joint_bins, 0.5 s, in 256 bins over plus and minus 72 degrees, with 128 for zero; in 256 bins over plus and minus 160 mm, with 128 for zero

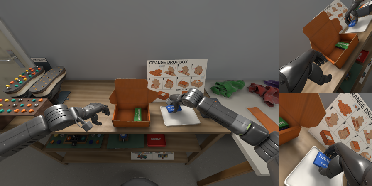R joints 50 46 -59 101 38 -66 40, 529 -213 858, 1 -3 -100, 98 18 0, 43, tips 16 17 124, 21 74 125, 4 75 125, -13 75 121, -27 71 109. L joints 32 64 -44 131 45 -55 36, 408 191 919, 12 -14 -98, -89 43 -17, 45, tips 15 -17 124, 21 -77 126, 4 -77 126, -12 -78 122, -28 -80 109. Torso joints 311. Base. Head 0 42. Camera 89 0 1407, 72 0 -69, 0 -100 0

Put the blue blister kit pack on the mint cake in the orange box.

134 134 124 141 151 134 99 76 127 128 128 128 128 128 128 128 128 128 128 128 128 128 128 128 128 128 128 128 128 128 120 128 128 128 128 128 128 128 128 128 128 128 128 128 128 128 128 128 128 128 128 128
